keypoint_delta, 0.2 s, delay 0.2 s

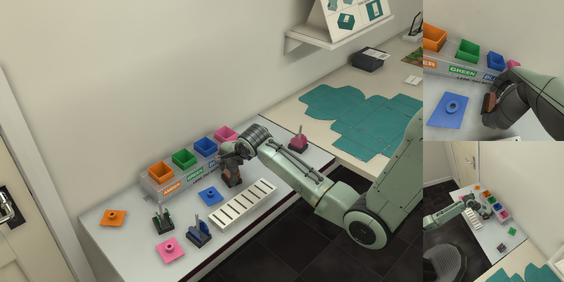R 30 803 843, -6 100 -1, -25 0 97, 60, tips 19 16 148, 31 98 150, 8 94 149, -13 50 73. Base. Camera 843, -2 62 79, 100 4 0

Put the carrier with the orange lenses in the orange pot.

R495428497508501501507500510t500499500i500499500m500503501r500499506 B500500500
